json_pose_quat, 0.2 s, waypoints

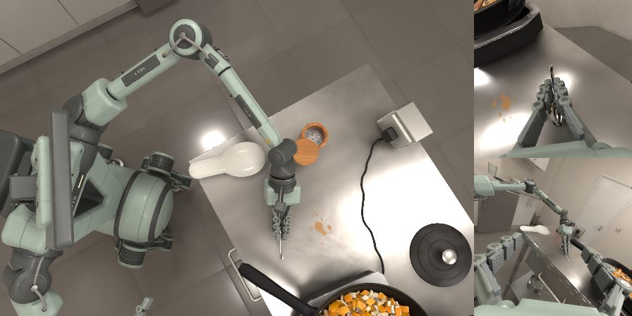R 457 -159 1098, 18 98 -12, 95 -15 27, 116. L 659 60 936, 26 -74 -61, -94 -33 0, 5. Camera 525 80 1866, -4 15 -99, 96 27 1
{"right": {"position": [0.457, -0.159, 1.098], "rotation": [0.351, -0.505, -0.552, -0.564], "gripper": 0.116}, "left": {"position": [0.659, 0.060, 0.936], "rotation": [0.255, 0.733, -0.520, 0.357], "gripper": 0.005}}

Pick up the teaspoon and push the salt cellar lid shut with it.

{"left": {"position": [0.658, 0.061, 0.946], "rotation": [0.253, 0.735, -0.517, 0.359], "gripper": 0.000}}
